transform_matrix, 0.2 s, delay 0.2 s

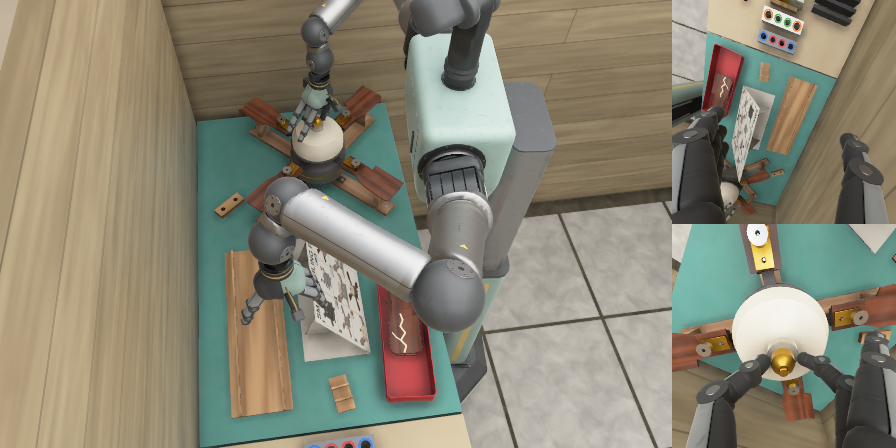R 347 -375 235, 6 1 -100, 71 70 5, 30, tips 0 -25 144, 23 92 138, 0 23 146, -23 94 136. L 407 381 520, 0 0 -100, 94 35 0, 126, tips 0 76 145, 23 -74 147, 0 -74 147, -23 -74 147. Base. Camera 313 895 1565, -1 -56 -83, -100 2 0
right matrix: -0.699 0.712 0.064 0.347 0.714 0.700 0.011 -0.375 -0.036 0.053 -0.998 0.235; gripper: 0.030; thumb: 0.000 -0.025 0.144; index: 0.023 0.092 0.138; middle: 0.000 0.023 0.146; ring: -0.023 0.094 0.136
left matrix: -0.347 0.938 -0.001 0.407 0.938 0.347 0.001 0.381 0.001 -0.001 -1.000 0.520; gripper: 0.126; thumb: 0.000 0.076 0.145; index: 0.023 -0.074 0.147; middle: 0.000 -0.074 0.147; ring: -0.023 -0.074 0.147
base: 0.000 0.000 0.000

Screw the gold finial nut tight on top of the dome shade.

right matrix: -0.989 -0.145 0.019 0.347 -0.144 0.988 0.061 -0.376 -0.028 0.057 -0.998 0.235; gripper: 0.031; index: 0.023 0.102 0.130; middle: 0.000 0.023 0.147; ring: -0.023 0.102 0.130
left matrix: -0.347 0.938 -0.001 0.407 0.938 0.347 0.001 0.381 0.001 -0.001 -1.000 0.519
